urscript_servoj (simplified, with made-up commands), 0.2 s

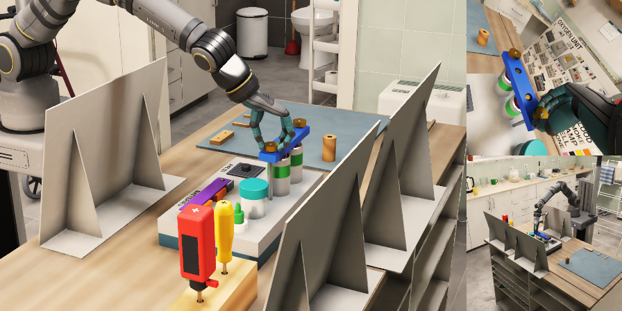R joints 10 39 9 79 25 32 -49, 626 31 178, -1 0 -100, 89 46 -1, 19, tips 12 24 104, 20 55 105, 5 57 105. Torso joints 583. Base. Camera 1129 -1123 689, -42 82 -39, 89 45 -1
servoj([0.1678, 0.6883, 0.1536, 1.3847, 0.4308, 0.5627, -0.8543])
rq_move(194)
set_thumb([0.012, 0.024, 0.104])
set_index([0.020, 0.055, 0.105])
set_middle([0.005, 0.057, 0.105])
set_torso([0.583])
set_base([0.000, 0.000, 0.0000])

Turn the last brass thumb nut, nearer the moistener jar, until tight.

servoj([-0.1740, 0.6255, -0.2055, 1.4952, 0.3219, 0.4072, -0.2531])
rq_move(242)
set_thumb([0.016, 0.052, 0.092])
set_index([0.018, 0.041, 0.100])
set_middle([0.005, 0.041, 0.098])
set_base([0.000, 0.000, -0.0002])
